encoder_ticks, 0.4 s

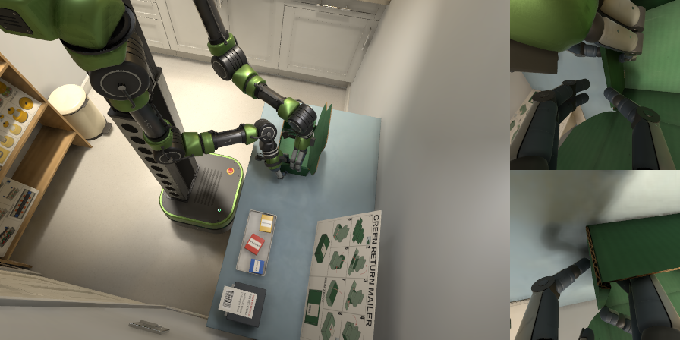R joints -30 -4 89 -40 -82 -47, 490 -83 926, 45 15 -88, -6 99 14, 9, tips 0 -15 144, 12 10 144, -12 11 144. L joints -30 17 77 -11 -87 -74, 532 -91 999, 2 -54 -84, 30 81 -51, 21, tips 0 22 147, 12 -16 146, -12 -16 146. Torso joints 835. Base. Camera 476 -634 2105, -8 40 -91, 97 22 1
1709,2007,3056,1590,1116,1511,9,0,-15,144,12,10,144,-12,11,144,1705,2247,2929,1920,1054,1209,21,0,22,147,12,-16,146,-12,-16,146,835,0,0,2048

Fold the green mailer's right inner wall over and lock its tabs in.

1710,2009,3053,1590,1116,1510,8,0,-15,143,12,10,144,-12,9,143,1713,2243,2895,1920,1087,1208,46,0,46,149,12,-16,146,-12,-16,146,835,0,0,2048
